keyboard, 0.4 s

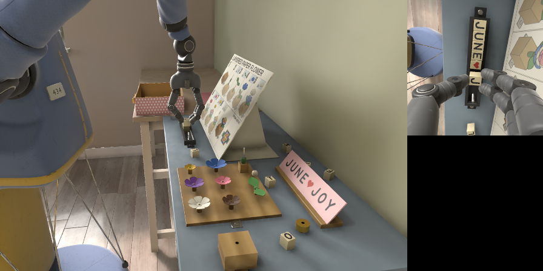R -64 364 1072, 0 100 0, 98 0 18, 18, tips 0 -21 177, 15 20 178, -15 18 178. Camera 1235, 0 38 93, 100 0 0

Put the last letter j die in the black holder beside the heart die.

> a1 f12 w2 x15 thumb 0 -1 0 index 0 1 1
